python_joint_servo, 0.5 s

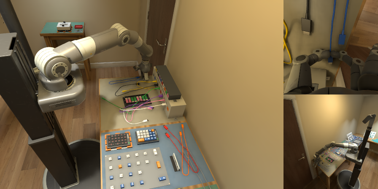R joints -23 80 12 53 -28 55 -67, 681 345 804, 0 3 -100, 6 100 3, 0, tips 0 -13 158, 30 125 157, 0 9 161, -30 125 157. Torso joints 900. Base. Camera 150 -727 1716, 33 66 -68, 92 -39 7
arm.servo_j([-0.399, 1.401, 0.208, 0.917, -0.495, 0.961, -1.168])
arm.gripper.move(0.000)
arm.move_thumb(0.000, -0.013, 0.158)
arm.move_index(0.030, 0.125, 0.157)
arm.move_middle(0.000, 0.009, 0.161)
arm.move_ring(-0.030, 0.125, 0.157)
torso.move(0.900)
base.move(0.000, 0.000, 0.000)

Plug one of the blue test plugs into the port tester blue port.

arm.servo_j([-0.396, 1.372, 0.210, 0.947, -0.493, 0.961, -1.165])
arm.move_thumb(0.000, -0.010, 0.156)
arm.move_index(0.030, 0.120, 0.161)
arm.move_middle(0.000, 0.003, 0.157)
arm.move_ring(-0.030, 0.119, 0.162)
